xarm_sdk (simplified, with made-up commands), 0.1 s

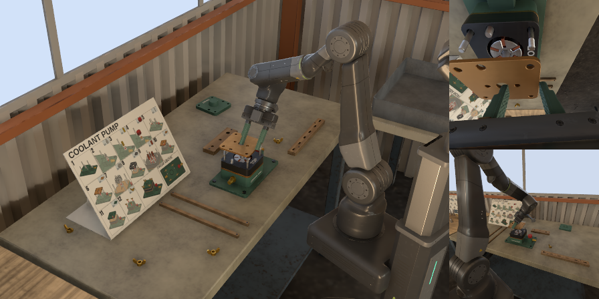R 446 133 157, -15 56 -82, -94 -34 -6, 48. Base. Camera -678 1226 1169, 63 -55 -55, -65 -76 1
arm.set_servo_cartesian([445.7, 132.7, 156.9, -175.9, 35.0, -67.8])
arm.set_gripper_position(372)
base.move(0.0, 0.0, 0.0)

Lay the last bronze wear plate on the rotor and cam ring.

arm.set_servo_cartesian([448.1, 122.7, 153.3, -175.6, 35.4, -69.1])
arm.set_gripper_position(294)
base.move(-0.2, -0.1, 0.0)
